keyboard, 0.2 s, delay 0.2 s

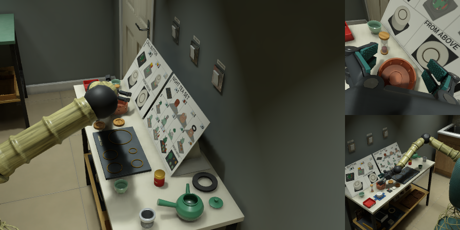R -208 1011 1620, 38 53 76, 90 0 -44, 112. Base. Camera 1099, 4 57 82, 100 -7 0

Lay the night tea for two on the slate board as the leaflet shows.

> f16 s2
